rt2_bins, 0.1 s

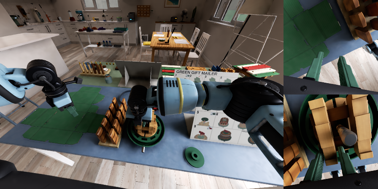R 444 52 137, 8 0 -100, -1 -100 0, 31. L 423 366 220, 1 0 -100, -67 -74 0, 31. Base. Camera 185 10 585, 73 9 -67, 12 -99 0

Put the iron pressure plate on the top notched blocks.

0 128 128 132 128 128 128 183 128 128 128 128 128 128 183 128 128 128
